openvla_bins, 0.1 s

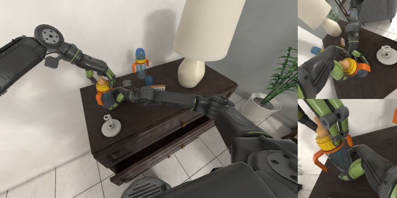R -201 14 578, -80 56 22, -31 -69 65, 69, tips 17 3 124, 23 86 125, 6 87 125, -10 42 56, -22 41 51. L -201 -63 495, 0 67 74, -97 19 -17, 43, tips -8 -16 121, 26 -73 125, 9 -76 126, -11 -43 56, -22 -42 51. Base. Camera 458, 0 -68 -73

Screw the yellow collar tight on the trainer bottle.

131 127 128 128 128 128 234 127 130 128 128 132 128 128 128 128 128 127 131 129 127 130 128 128 128 128 128 128 48 123 144 132 130 120 130 129 119 132 128 128 128 128 128 128 128 128 128
